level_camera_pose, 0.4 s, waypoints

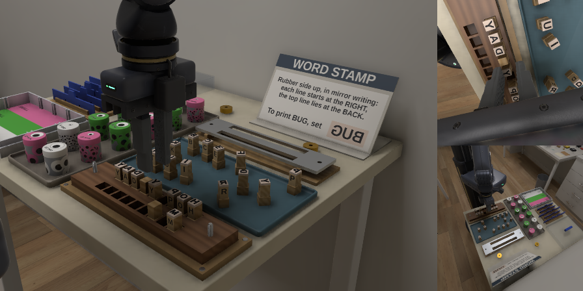R -81 261 533, -1 100 0, 67 0 74, 19. Base. Camera 333, 0 41 91, 100 -1 0
R480565383499600500567500574019 B500500500

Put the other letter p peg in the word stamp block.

R519565390499600500569501572019
